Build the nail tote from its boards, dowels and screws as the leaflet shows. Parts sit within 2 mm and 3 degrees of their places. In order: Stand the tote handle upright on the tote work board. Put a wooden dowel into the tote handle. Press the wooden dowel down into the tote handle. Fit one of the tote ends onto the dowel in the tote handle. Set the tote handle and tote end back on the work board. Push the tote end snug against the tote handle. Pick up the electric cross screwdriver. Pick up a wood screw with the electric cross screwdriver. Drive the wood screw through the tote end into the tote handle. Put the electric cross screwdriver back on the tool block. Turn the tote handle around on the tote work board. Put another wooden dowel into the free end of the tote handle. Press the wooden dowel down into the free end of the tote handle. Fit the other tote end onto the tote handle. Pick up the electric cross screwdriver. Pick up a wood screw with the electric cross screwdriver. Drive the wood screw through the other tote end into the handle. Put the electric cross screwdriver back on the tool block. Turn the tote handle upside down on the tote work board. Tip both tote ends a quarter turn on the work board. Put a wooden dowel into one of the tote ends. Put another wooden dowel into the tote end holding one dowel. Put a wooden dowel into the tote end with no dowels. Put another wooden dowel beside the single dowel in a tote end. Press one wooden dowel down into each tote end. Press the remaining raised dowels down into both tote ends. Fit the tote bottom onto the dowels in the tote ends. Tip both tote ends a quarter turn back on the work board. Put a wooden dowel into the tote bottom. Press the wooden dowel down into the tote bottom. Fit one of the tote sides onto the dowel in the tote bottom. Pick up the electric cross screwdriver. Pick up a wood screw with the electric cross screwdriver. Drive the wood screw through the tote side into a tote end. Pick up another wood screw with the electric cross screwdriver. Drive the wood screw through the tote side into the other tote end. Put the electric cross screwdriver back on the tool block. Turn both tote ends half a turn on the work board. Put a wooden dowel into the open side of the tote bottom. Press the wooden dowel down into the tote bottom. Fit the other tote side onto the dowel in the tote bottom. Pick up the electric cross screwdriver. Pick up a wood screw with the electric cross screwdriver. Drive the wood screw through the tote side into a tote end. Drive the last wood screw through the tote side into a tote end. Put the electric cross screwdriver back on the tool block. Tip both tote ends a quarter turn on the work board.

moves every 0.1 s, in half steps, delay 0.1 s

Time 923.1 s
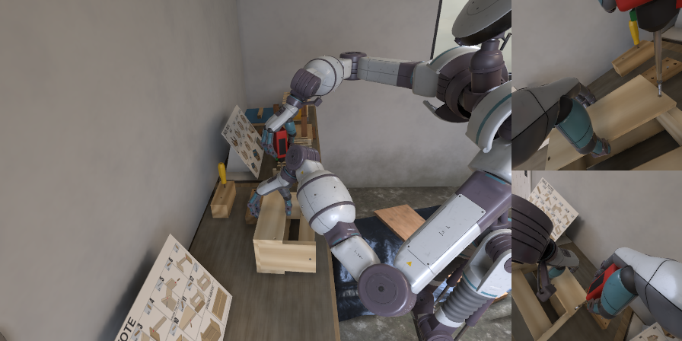C529 R512632525500600499404500472035t522529653i531584654m506585655e602588628 L501677492502600499599498485088t522495653i529387655m506386654e566663387

R499502502
R497504503
hold
R499502502
R498502499
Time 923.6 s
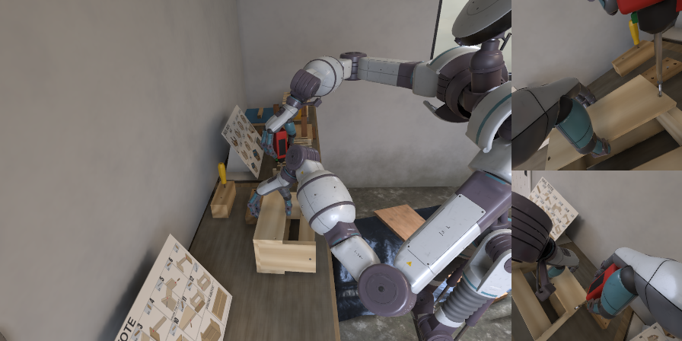C529 R512633525500600499404500472035t522529653i531584654m506585655e602588629 L501677492502600499599498485088t522495653i529387655m506386654e566663387

R498504499
R498504499
R500504500t505540485m501483493
R500502500
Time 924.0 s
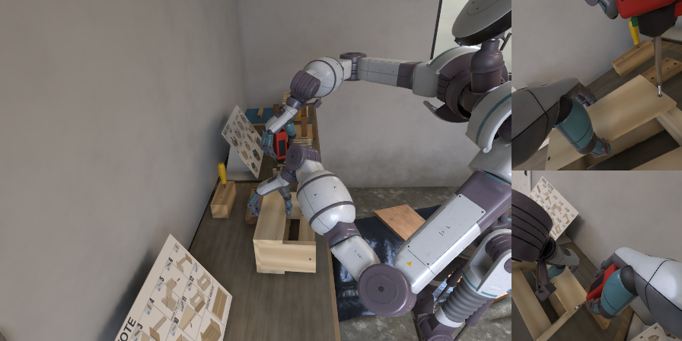C529 R512634525500600499404500472035t522529653i531584654m506585655e602589629 L501677492502600499599498485088t522495653i529387655m506386654e566663387

R500502500
R500504500
R500504500
R499504502
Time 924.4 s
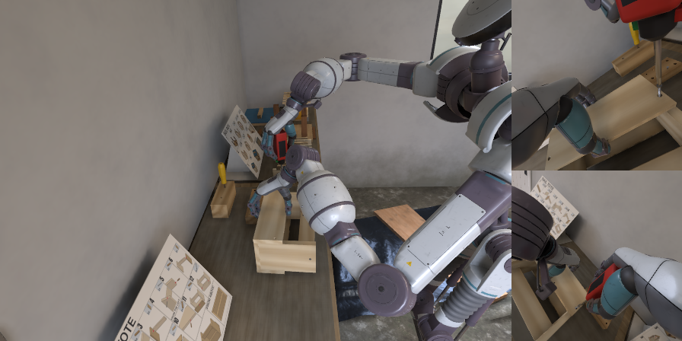C529 R512635525500600499404500472035t523529653i531584654m507585654e602589629 L501677492502600499599498485088t522495653i529387655m506386654e566663387

hold
R500504500
hold
R498504499
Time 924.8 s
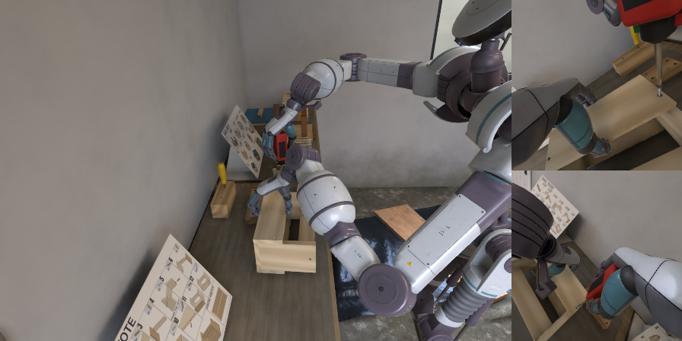C529 R512636525500600499404500472035t523529653i531584654m507585654e602589629 L501677492502600499599498485088t522495653i529387655m506386654e566663387

R497502500
R497504500
R500502500
R500502500
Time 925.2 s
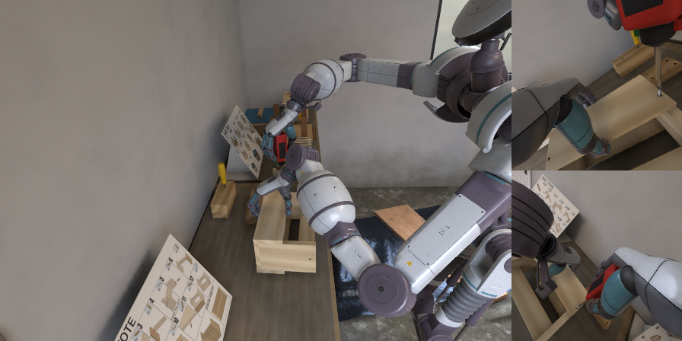C529 R512637525500600499404500472035t523529653i531584654m507585654e602590629 L501677492502600499599498485088t522495653i529387655m506386654e565663387

hold
hold
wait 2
R500502500
R500504500
